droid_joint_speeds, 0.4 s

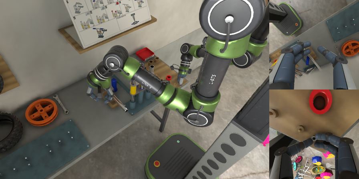R joints 6 -8 75 30 -94 46, 330 -192 1, 0 0 -100, 55 -84 1, 3, tips 0 -11 129, 12 12 131, -12 7 130. L joints 25 -12 130 -16 -81 -158, 379 392 293, 0 0 -100, 65 76 -1, 17, tips 0 18 145, 12 -17 147, -12 -16 146. Torso joints 833. Base. Camera -62 656 960, 44 -46 -77, -69 -72 4

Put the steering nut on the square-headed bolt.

[0.00, -0.04, 0.13, 0.00, -0.08, 0.05, 1.00, 0.000, 0.000, 0.000, 0.000, -0.002, -0.002, 0.000, 0.000, 0.000, 0.00, 0.00, 0.00, 0.00, 0.00, 0.00, 0.86, 0.000, 0.000, 0.000, 0.000, 0.000, 0.000, 0.000, 0.000, 0.000, 0.000, 0.000, 0.000, 0.000]
